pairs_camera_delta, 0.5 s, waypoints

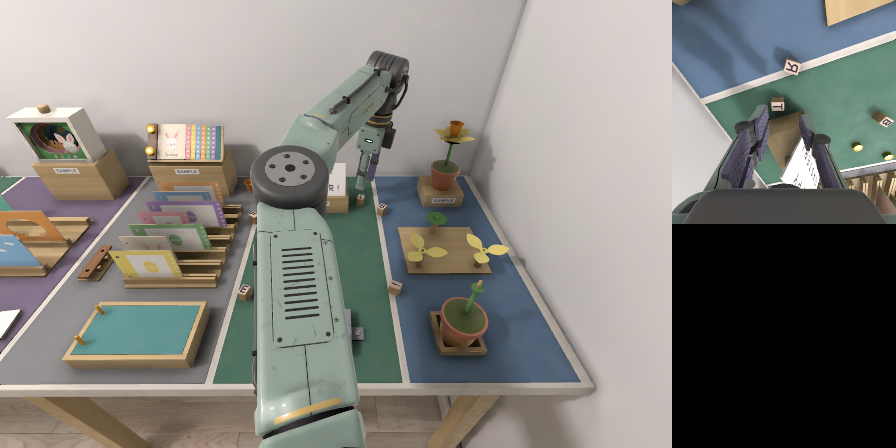R 68 -115 776, -12 73 68, -31 62 -72, 40. Base. Camera 513, 0 -75 -66

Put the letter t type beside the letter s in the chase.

position x=+1 y=+13 z=+25 rotation rx=+0.9 ry=+0.2 rz=+0.7 | base forward=+0 left=+0 turn_left=+0.0
